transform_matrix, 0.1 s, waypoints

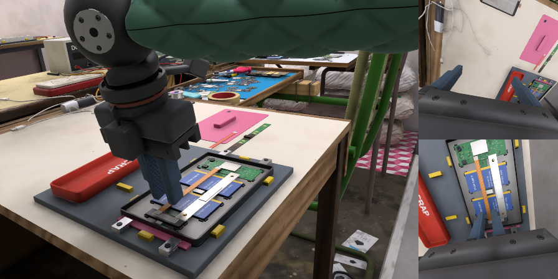R 531 74 41, 19 -2 -98, -10 -99 0, 16. L 778 399 235, 0 0 -100, 0 -100 0, 110. Camera 239 -161 253, 80 46 -37, 48 -88 -6
right matrix: 0.976 -0.105 0.189 0.531 -0.103 -0.994 -0.020 0.074 0.190 0.000 -0.982 0.041; gripper: 0.016
left matrix: 1.000 0.000 -0.002 0.778 0.000 -1.000 -0.001 0.399 -0.002 0.001 -1.000 0.235; gripper: 0.110

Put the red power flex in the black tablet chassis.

right matrix: 0.978 -0.105 0.181 0.620 -0.103 -0.994 -0.021 0.093 0.183 0.002 -0.983 0.044
left matrix: 1.000 0.000 -0.001 0.778 0.000 -1.000 0.000 0.399 -0.001 0.000 -1.000 0.235
